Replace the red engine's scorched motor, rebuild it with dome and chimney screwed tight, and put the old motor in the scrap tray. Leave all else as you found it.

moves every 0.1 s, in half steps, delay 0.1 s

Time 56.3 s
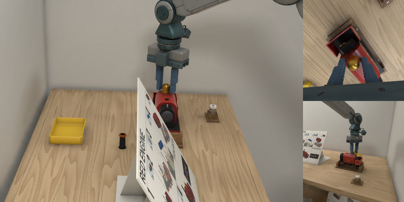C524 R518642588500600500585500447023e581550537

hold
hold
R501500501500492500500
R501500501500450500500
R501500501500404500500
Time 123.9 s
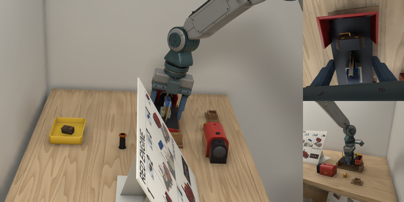C524 R518659582484599499599516502074e582549538

R501500499502500484500
R501504499500500483500
R501510499500500483500
R503516500500500483500
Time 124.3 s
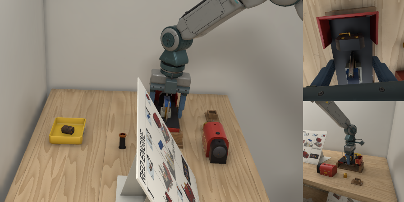C524 R518658582494600500600506502074e579552537

R503520500
hold
hold
hold
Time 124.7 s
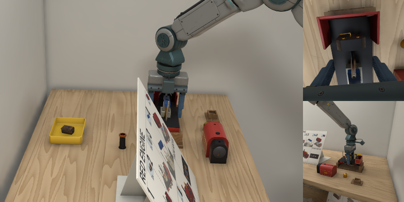C524 R518659582497600500600503501074e578553536

R503510500
R504506499
R504500499
R504496499
R507492499
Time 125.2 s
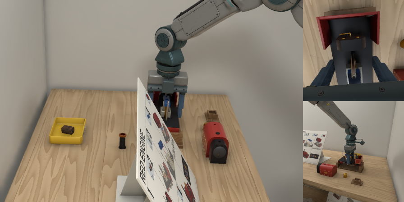C524 R518659582499600500600501501074e577553536

R508490500
hold
hold
R504494501
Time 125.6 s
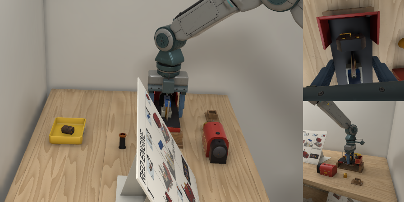C524 R518659581500600500600500502074e578553536

R503498500
R503504500
R503506500
R500504500
R499502501
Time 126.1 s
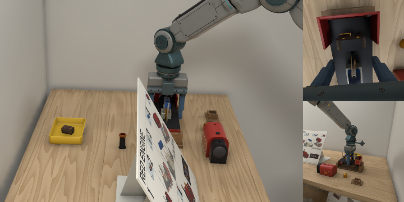C524 R518661581500600500600500502074e577554536

hold
hold
R500500500500498497500
R500502500500498494514
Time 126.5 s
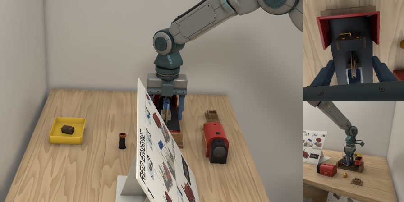C524 R518661581501600500600499501074e576555536

hold
hold
hold
hold
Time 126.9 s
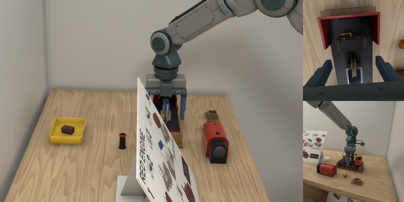C524 R518661581504600500600496502088e575556536

hold
R500476500500500503500
R499452499500500506500
R499428493500500506500
R500424489
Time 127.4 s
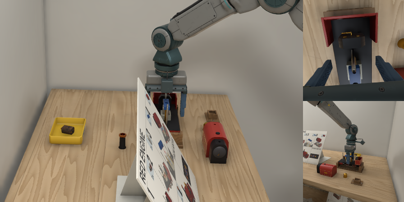C524 R518655581501600500600499502088e578551535

R500426486
R500438486
R502464490500500500500
R500486497
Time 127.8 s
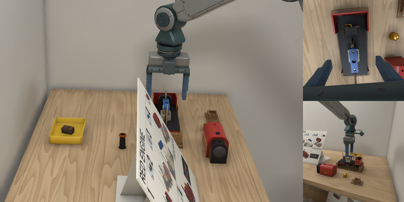C524 R518641578500600500600500502088e582545531

hold
hold
hold
R517482489500500500488
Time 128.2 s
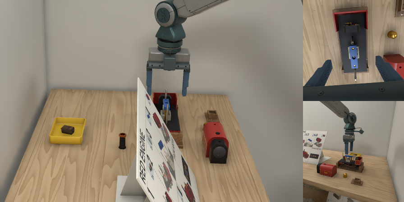C524 R518641578500600500600500502088e582545531

R536466474e538454485
R561472454e553438474
R577498442
R583522436
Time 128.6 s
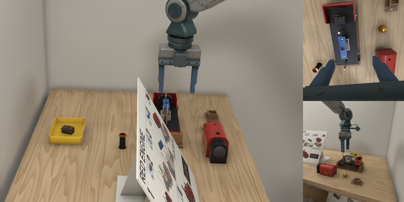C524 R529637571500600500600500502076e591535527

R583530436
R583536439
R579540440
R567536449
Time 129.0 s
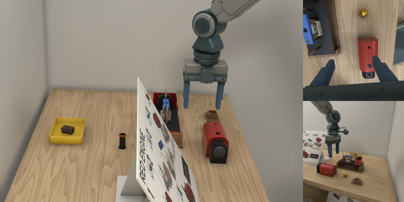C524 R545644558500600500600500502076e599527521

R553530460
R529518478
hold
hold
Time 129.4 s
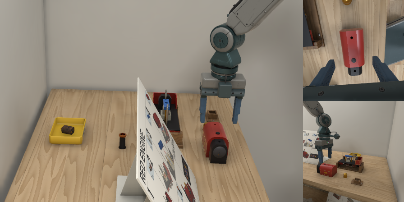C524 R552648552500600500600500502076e601525519

hold
hold
R500528500
R500556500
R500574500
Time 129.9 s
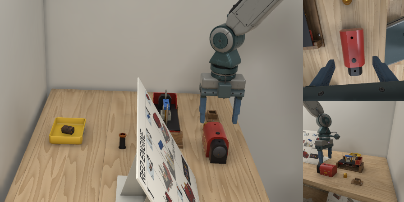C524 R552651553500600500600500502076e598527520

R499570499
R500564497
R500554500
R501534501
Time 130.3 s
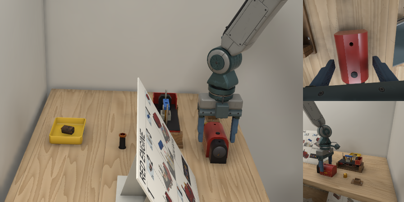C524 R552665552501600500600499502076e590534524

hold
hold
R499498499499500501471
hold
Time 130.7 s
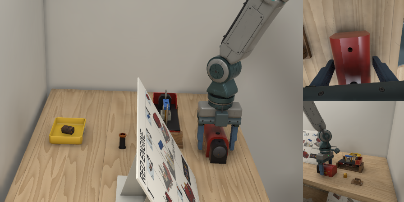C524 R552668552500600500600500502076e590535525

R500500500
hold
hold
hold
R496468504
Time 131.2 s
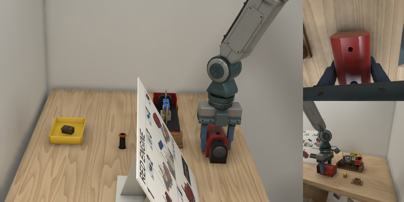C524 R552668552500600500600500502057e590535525

R489434508
R471408519
R457406531
R441410543501500499500
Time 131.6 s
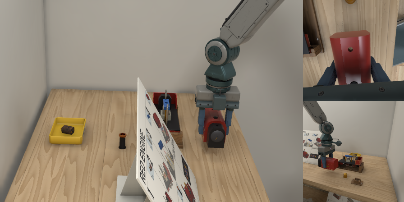C524 R547653556500600499600500502057e596529522

R436416549
R430424549
R426430553
R421440557
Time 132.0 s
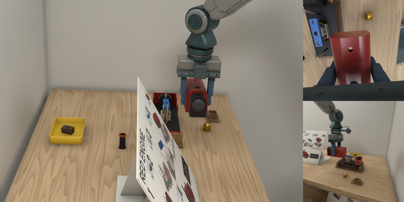C524 R533637566500600500600500502057e594531523

R420452558
R430482549
R447508538
R471516519
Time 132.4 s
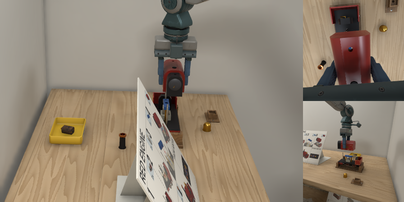C524 R519632576501600500600499502057e586540529

hold
hold
R501498499
hold
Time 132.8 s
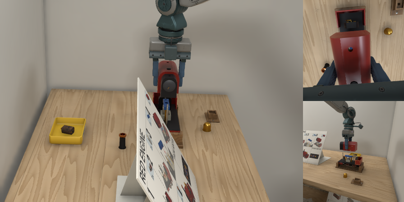C524 R518633577500600500600500502057e585542529

R500512500
R500534500500502500500
R500552500
R500558500
R501556499
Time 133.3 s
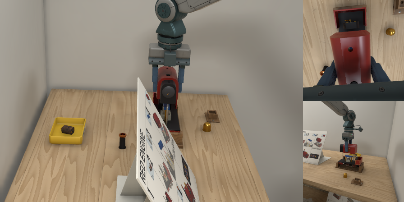C524 R518640577500600500600500501057e582545530

R500556500
R500550500
R500540500
R501530499
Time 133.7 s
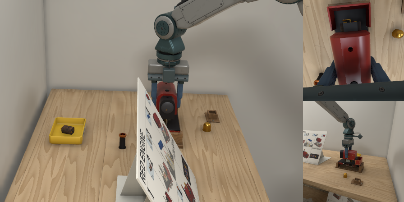C524 R518651577500600500600500501057e579549532

R500526500
R500520500
hold
hold
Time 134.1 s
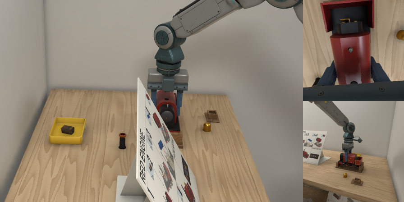C524 R518656577500600500600500502057e578550532

R500502500500500500518
hold
hold
hold
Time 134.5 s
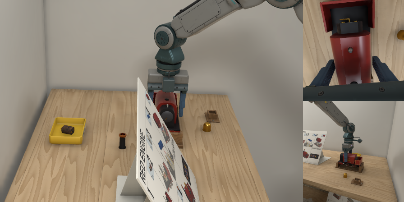C524 R518656577500600500600500501075e578551533

hold
hold
R500474500e513486502
R500448500
R501430501
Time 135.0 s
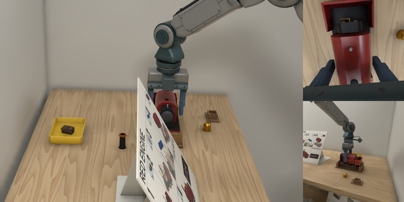C524 R518651577500600500600500501075e580548533

R506432500500490500500
R527438507500454500500
R556448518500414500460
R582472524500390500500
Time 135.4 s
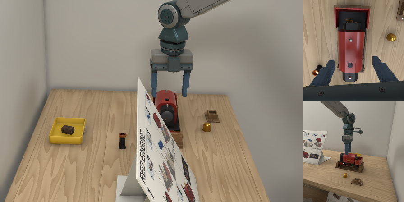C524 R523639578500600500595500531061e587540533

R590496527500382500500
R592520525499382499500
R586538525499382499500
R573558521500382500500
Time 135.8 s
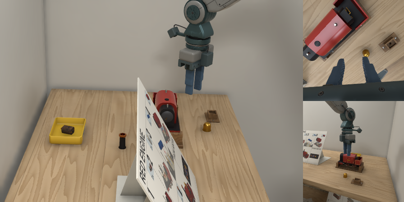C524 R541641583500600500543500590035e600534540

R558574516500382500500
R537578509500394500500
R518570504500412500500
R507542502500446500500
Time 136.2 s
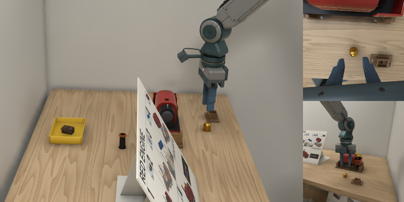C524 R550656586500600500471500596035e603537550

R501516501
hold
hold
hold
R501526499e494512511
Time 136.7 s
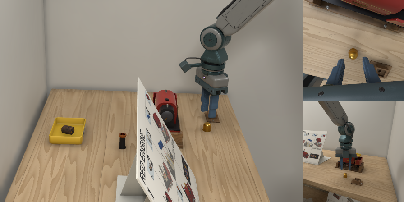C524 R550658586500600500462500592035e603538552

R501552496e484526518
R500564497e479534521
R500554500
R500532500
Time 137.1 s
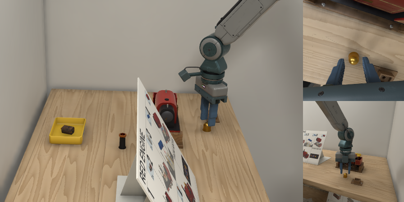C524 R550668585500600499462501592035e599544555

hold
hold
R501498499500500500477
hold
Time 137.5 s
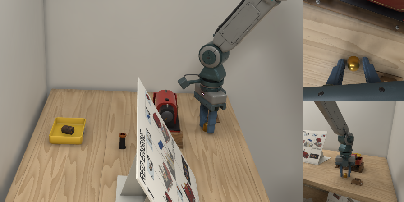C524 R550670585500600500462500592035e599545556

R500500500
hold
hold
hold
R499470501500478500500
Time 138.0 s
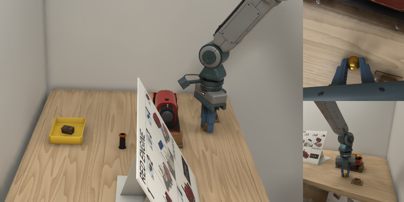C524 R550670585500600499462501592022e599545556

R496440501500454500500
R487414501501426501500
R476408501500408500500
R459406504500398500500
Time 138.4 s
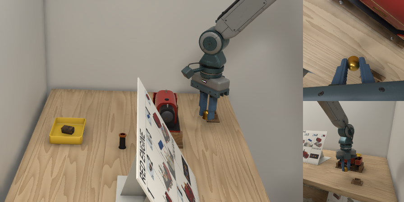C524 R547656586500600500425500566022e606539555

R446410505500396500500
R433420506500396500500
R425430506500396500500
R415444507500396500500
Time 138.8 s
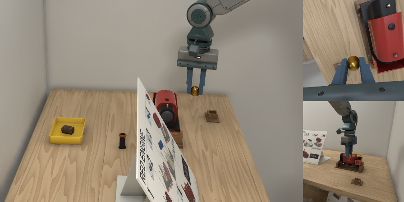C524 R535639587500600500400500499022e607540558

R412456507500398500500
R422482506500410500500
R441506505500430500500
R467512501501460501500
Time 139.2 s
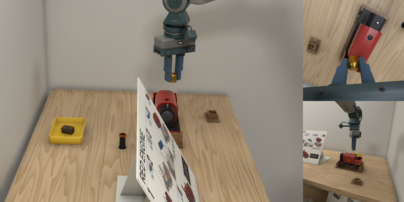C524 R519634588501600500420501441022e599551562

R489506500501484501500
hold
hold
hold
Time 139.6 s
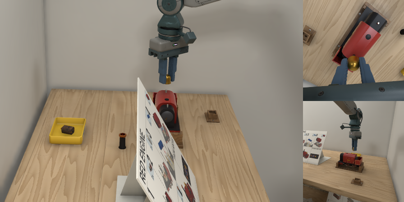C524 R518635588500600501424500435022e598552562

R499516499500494500500
R500532497500486500500
R500538497
R500526500
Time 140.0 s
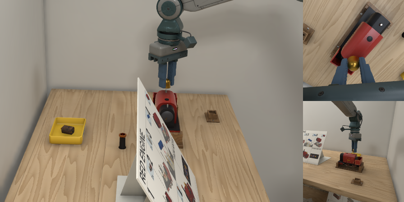C524 R518640588500600500428500430022e597554563

R500512500
hold
hold
R500502500500548500500
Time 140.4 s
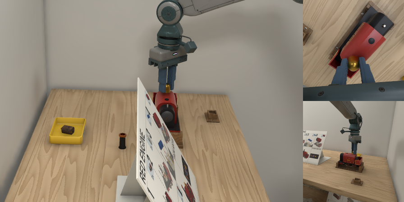C524 R518642588500600501428500430022e597554563

R500502500500598500500e492492486
R500502500500626500500
R500502500500628500500
R500502500500628500500
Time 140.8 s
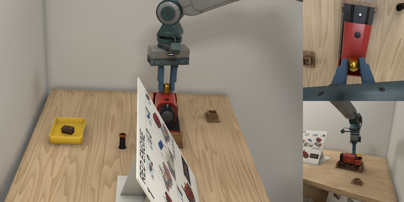C524 R518642588500600500400500499022e595552559

R500502500500628500500
R500502500500628500500
R500502500500630500500
R500502500500630500500
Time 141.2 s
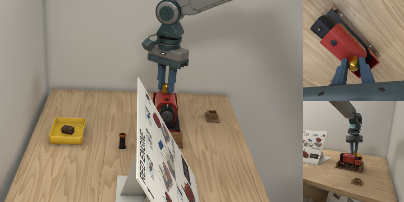C524 R518642588500600500437500578022e591550553

R501502499500628500500
R501502499500628500500
R501502499499628499500
R501502499499628499500
